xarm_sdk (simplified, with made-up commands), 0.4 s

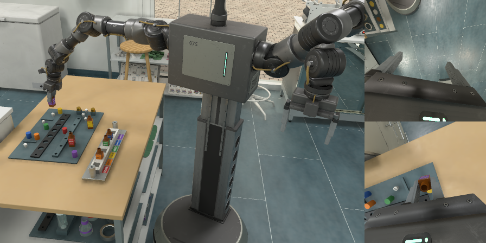R 161 -886 95, 7 -25 -97, -96 -26 0, 27. L 436 436 481, 0 0 -100, 0 100 0, 110. Base. Camera 1307 474 990, -77 -37 -52, -46 89 4
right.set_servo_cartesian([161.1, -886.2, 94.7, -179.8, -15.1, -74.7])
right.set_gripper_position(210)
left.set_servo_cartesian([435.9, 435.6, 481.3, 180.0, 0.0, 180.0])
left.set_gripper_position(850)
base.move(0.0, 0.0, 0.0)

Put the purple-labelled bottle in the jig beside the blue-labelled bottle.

right.set_servo_cartesian([166.8, -791.4, 122.9, -180.0, -14.8, -91.4])
right.set_gripper_position(140)
left.set_servo_cartesian([435.7, 436.4, 481.1, 180.1, 0.0, 180.0])
base.move(-0.1, 0.0, 0.0)
